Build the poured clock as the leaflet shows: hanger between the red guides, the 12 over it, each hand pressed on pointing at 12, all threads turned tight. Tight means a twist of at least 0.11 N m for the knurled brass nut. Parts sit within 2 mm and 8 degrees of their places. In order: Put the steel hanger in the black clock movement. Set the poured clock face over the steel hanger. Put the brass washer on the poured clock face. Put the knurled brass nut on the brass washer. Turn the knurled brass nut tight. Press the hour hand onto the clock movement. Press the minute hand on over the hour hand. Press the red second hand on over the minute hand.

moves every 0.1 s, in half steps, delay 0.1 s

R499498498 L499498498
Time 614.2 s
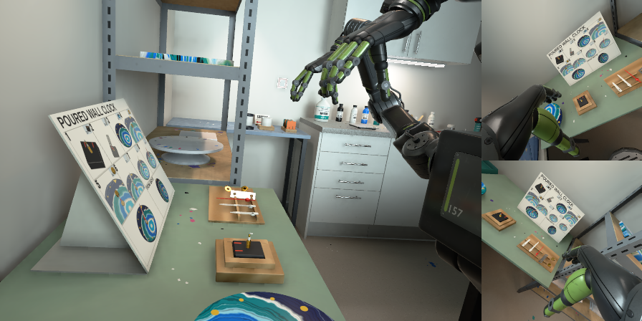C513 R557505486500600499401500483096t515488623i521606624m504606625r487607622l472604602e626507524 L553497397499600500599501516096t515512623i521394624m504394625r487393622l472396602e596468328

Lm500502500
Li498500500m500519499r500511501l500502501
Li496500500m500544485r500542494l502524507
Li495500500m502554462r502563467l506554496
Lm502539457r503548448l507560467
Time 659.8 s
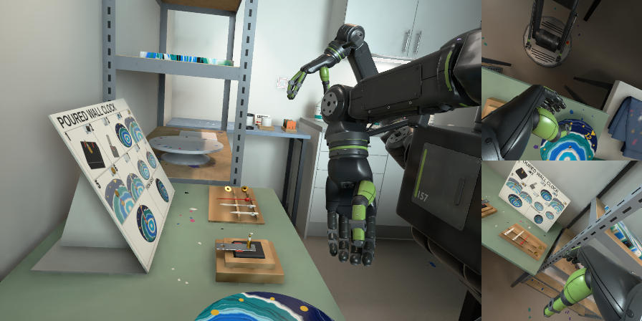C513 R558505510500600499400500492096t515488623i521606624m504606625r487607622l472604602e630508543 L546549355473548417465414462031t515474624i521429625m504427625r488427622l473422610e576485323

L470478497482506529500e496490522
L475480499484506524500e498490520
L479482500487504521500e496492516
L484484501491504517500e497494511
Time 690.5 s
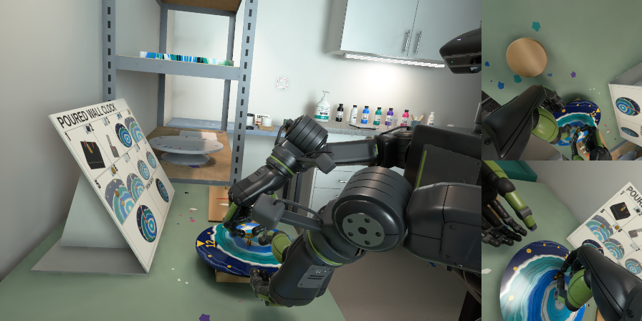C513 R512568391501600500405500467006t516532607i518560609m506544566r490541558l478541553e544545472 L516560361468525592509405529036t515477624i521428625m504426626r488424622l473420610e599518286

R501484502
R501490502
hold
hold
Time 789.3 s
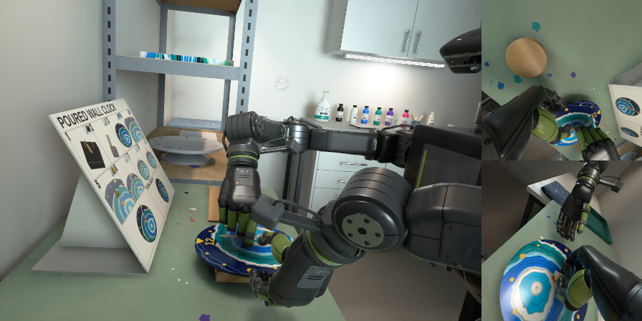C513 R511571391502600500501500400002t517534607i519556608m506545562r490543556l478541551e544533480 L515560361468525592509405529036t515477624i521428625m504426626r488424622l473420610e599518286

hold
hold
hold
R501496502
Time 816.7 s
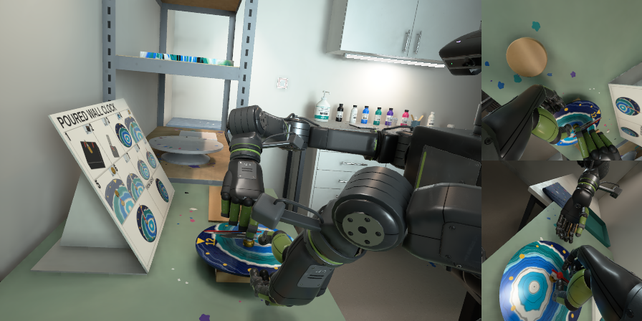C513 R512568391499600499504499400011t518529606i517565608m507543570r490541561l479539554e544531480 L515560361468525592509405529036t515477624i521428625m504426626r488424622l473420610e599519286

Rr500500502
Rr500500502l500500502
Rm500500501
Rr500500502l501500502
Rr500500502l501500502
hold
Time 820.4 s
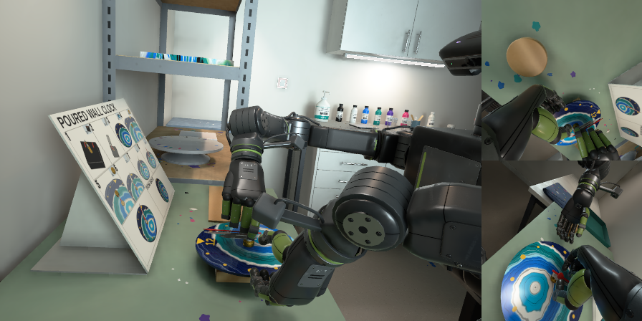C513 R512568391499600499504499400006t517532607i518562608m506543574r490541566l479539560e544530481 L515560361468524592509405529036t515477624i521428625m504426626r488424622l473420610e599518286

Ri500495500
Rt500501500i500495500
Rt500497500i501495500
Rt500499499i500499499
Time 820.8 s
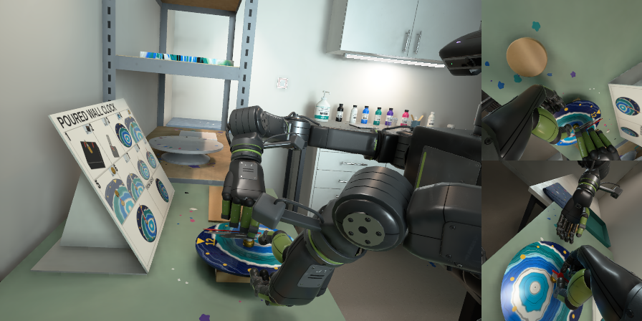C513 R512568390499600499504499400003t517533607i518557609m506543574r490541566l479539560e544530481 L515560361468524592509405529036t515477624i521428625m504426626r488424622l473420610e599518286

Rt501503498i501497498m500500499r500500499l500500499
Rm500500497r500500497l500500497
Rt500504499i500496498
Ri500496498m500500497r500500497l501500497
Rm500500497l501501498
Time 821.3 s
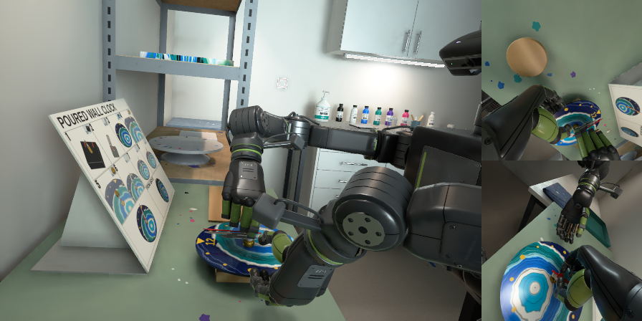C513 R512568391499600499504499400002t518534606i518557608m506543571r490541563l478539557e544530481 L515560361468524592509405529036t515477624i521428625m504426626r488424622l473420610e599518286

Rr500501498
Rl500501499
R502496501
R502494501
R501492502
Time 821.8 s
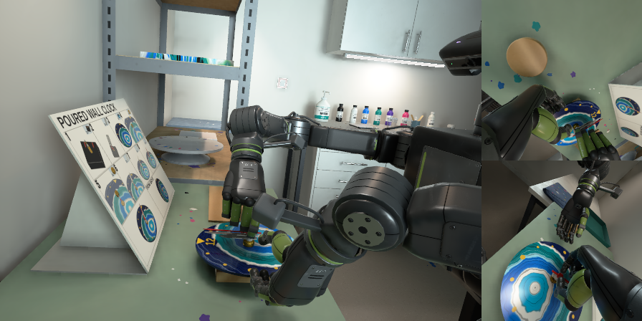C513 R512568390499600500504500400002t517534606i518557608m506543568r490541561l479540555e544530480 L515560361468524592509405529036t515477624i521428625m504426626r488424622l473420610e599518286

R501490504t500505498i501494498m500501499r500500499
Ri501494497m500501498r500501498l500500499
Rt501506497i502493497m500500497r500501497l500501498
R502496501i501494497m500500497
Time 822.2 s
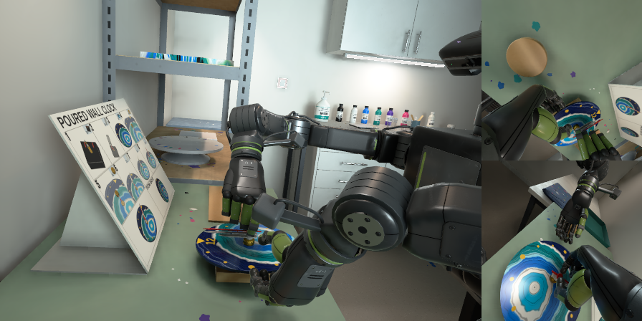C513 R512567391499600499504499400002t518534607i519556608m506544566r490542559l478541554e544529481 L515560361468525592509405529036t515477624i521428625m504426626r488424622l473420610e599518286

Rt501505497i501495497r499501498l500501498
Ri500496498m500501499r499500499
Ri501495497
Rt500506497
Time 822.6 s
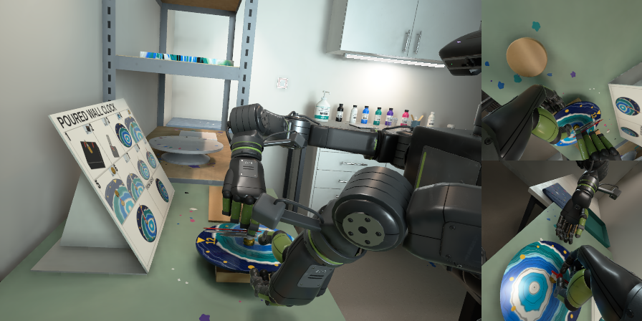C513 R512567391499600499504499400002t518533607i519556608m506545564r490542557l478542552e544529481 L515560361468524592509405529036t515477624i521428625m504426626r488424622l473420610e599518286

Rt500507496i501494496m500500499r500501499
R502498501t500504498i500497498
R502500501t501500500i500499500m500500501r500500501
R502500501t500498500i500502500m500500501r500499501
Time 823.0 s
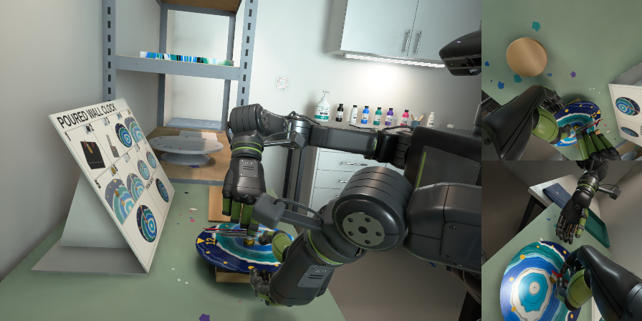C513 R512567391499600499504499400002t518533607i518556609m506545564r490543557l478542552e544530481 L515560361468524592509405529036t515477624i521428625m504426626r488424622l473420610e599518286

R501500502t500495500i500505500
R501502504t500494500i499509499m500500502r500499502l500499501
Rt500497500m500499505r500500503l500500503
Rm500499507r500499504l501498505
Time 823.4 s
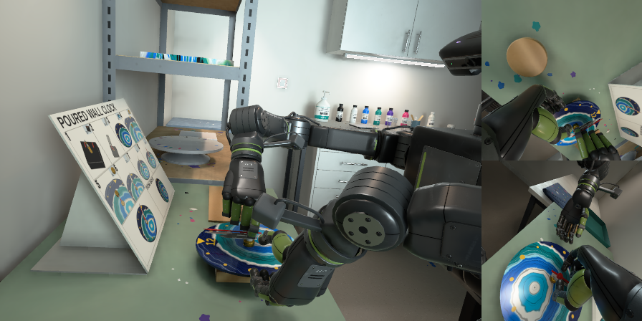C513 R512568391499600499504499400012t518528607i518564608m506544567r490542559l478541553e544530481 L515560361468524592509405529036t515477624i521428625m504426626r488424622l473420610e599518286

Ri500501500m500500506r500500504l500499503
Rm500500504l501498503
R502494501t499491501i499509500m500500503r500500502l501499503 L502496501
R502490501r500500502 L504492499
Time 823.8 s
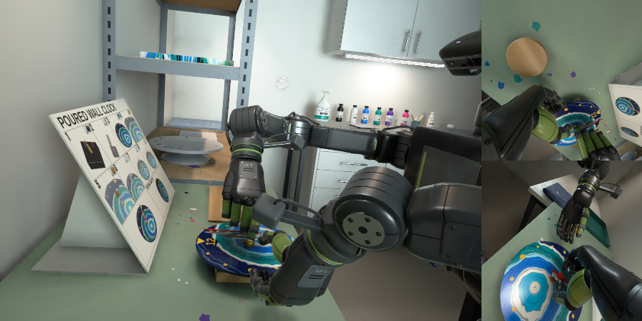C513 R512568391499600499504499400015t517526607i517568608m506544573r490541563l479539558e544530481 L516560361468525592509405529036t515477624i521428625m504426626r488424622l473420610e599518286

R503482503r500500502 L506484494
R504472505t499498499l500500501 L509478489
R506458513r500499501 L510472484
R511448524t500500499 L511468482
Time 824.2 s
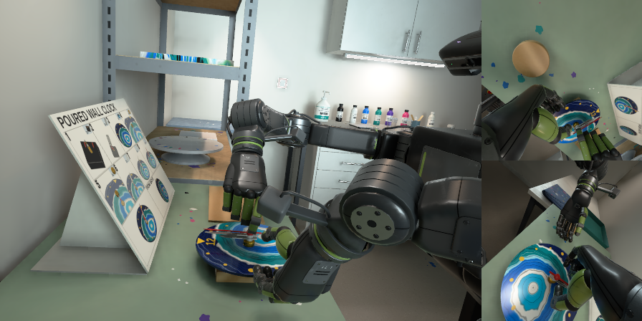C513 R513562392499600499504499400025t516519607i517574608m506544574r490541565l479539559e544527481 L517556359468525591509405529036t515477624i521428625m504426626r488424622l473420610e601518285

R520446538r500499501 L511466482
R526452553 L513466481
R535460567 L513464481
R542468577 L513464479
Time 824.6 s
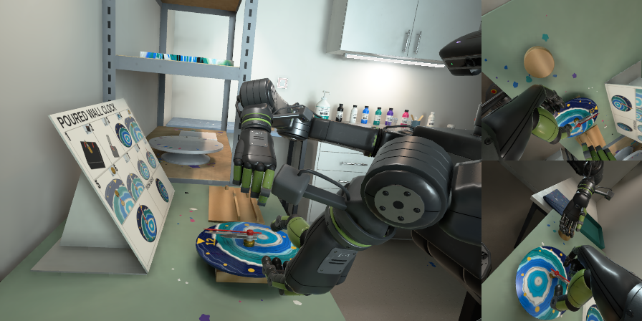C513 R518552402498600499504499400025t517520607i517574608m506544574r490540566l479539560e547524491 L519550354468525591509405529036t515477624i521428625m504426626r488424622l473420610e605518284

R546474582 L511466482
R547478584 L510472484
R545480578e539496572 L507476488
R539484567 L506482492
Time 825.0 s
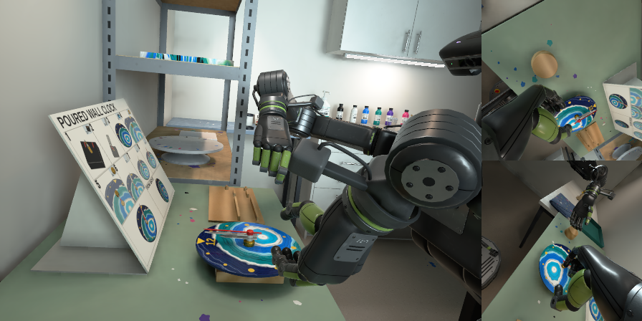C513 R527547419498600499503499400025t517520607i517574608m506544574r490540566l479539560e554524507 L521544350468525591509405529036t515477624i521428625m504426626r488424622l473420610e608518283

R531488553 L505490496
R521492535
R512494519
R505496509 L501498502
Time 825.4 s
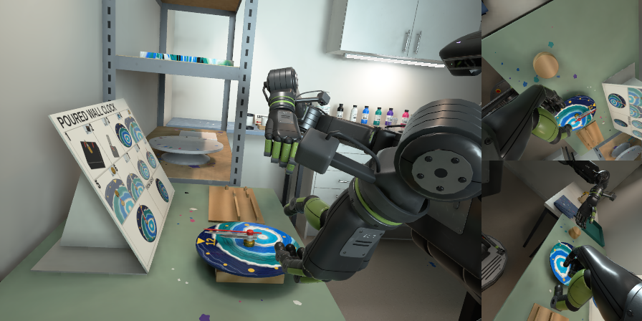C513 R532545427498600499504499400025t517520607i517574608m506544574r490540566l479539560e559524514 L522543349468525591509405529036t515477624i521428625m504426626r488424622l473420610e609518283

hold
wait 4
L503496503
hold
hold
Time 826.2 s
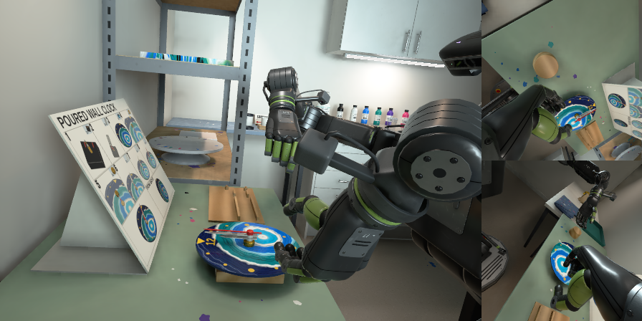C513 R532545427499600499504499400025t517520607i517574608m506544574r490540566l479539560e559524514 L522542350468525591509405529036t515477624i521428625m504426626r488424622l473420610e609518283

hold
hold
hold
hold
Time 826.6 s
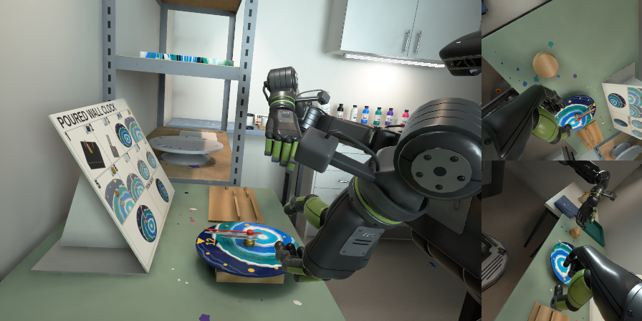C513 R532545427499600499504499400025t517520607i517574608m506544574r490540566l479539560e559524514 L522542350468525591509405529036t515477624i521428625m504426626r488424622l473420610e609518283

hold
hold
hold
hold
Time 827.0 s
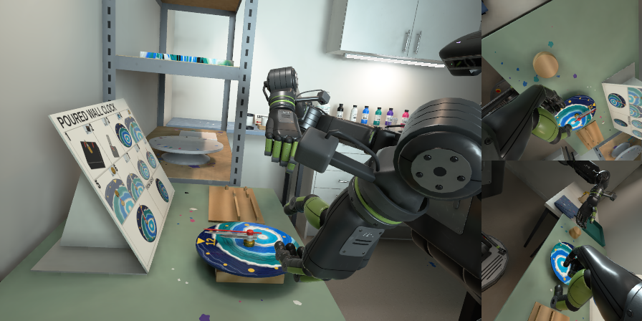C513 R532545427499600499504499400025t517520607i517574608m506544574r490540566l479539560e559524514 L522542350468525591509405529036t515477624i521428625m504426626r488424622l473420610e609518283

done
